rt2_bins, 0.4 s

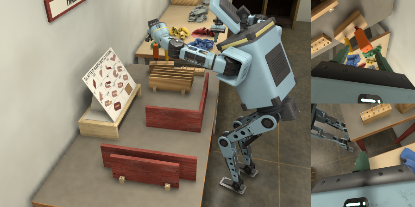R 488 -349 176, -19 61 -77, 96 29 0, 0. L 731 108 259, 33 -44 -83, 90 -12 42, 77. Base. Camera -610 1750 1117, 53 -64 -55, -78 -62 -3

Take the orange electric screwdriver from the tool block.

0 128 128 128 128 128 128 255 134 127 124 115 138 151 77 128 128 128
